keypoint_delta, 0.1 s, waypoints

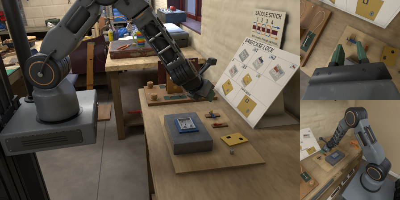R 195 377 832, 54 67 50, 68 1 -73, 35. Base. Camera 507, -2 42 91, 100 5 0

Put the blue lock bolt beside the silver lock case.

R537542544500502496495502503 B500500500
